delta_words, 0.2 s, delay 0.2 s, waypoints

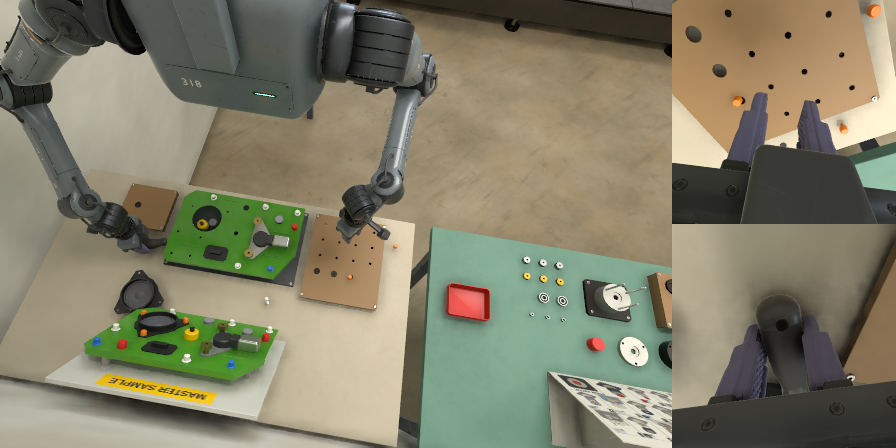R -552 1120 404, 1 100 0, -21 0 98, 33. L 98 994 402, 0 100 0, 72 0 69, 29. Base. Camera 1135, 5 92 40, 100 -5 0

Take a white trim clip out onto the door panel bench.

R left 56 near 19 ccw 4 close 32 L right 0 B500500500
